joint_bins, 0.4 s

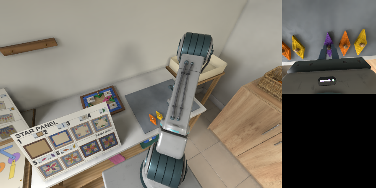R joints 44 46 -1 115 2 18 -48, 379 -320 33, 1 -1 -100, 2 -100 1, 15. Torso joints 568. Base. Camera -6 117 797, 60 -28 -75, -43 -90 0

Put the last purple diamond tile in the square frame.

128 124 128 129 128 131 128 1 128 128 128 128
